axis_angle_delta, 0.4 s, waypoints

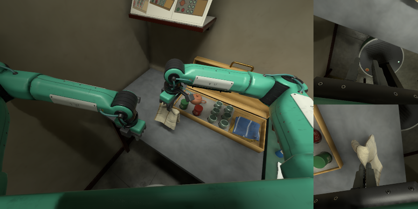R 504 -87 166, 0 0 -100, -73 68 0, 3. L 382 85 130, -1 1 -100, -46 -89 0, 28. Base. Head -3 49. Camera 131 -4 623, 66 -3 -75, -5 -100 0

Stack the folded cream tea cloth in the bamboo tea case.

right position: 0.0 0.0 0.0; gripper: 0.4
left position: 0.0 0.0 0.0
base: 0.0 2.0 -12.0
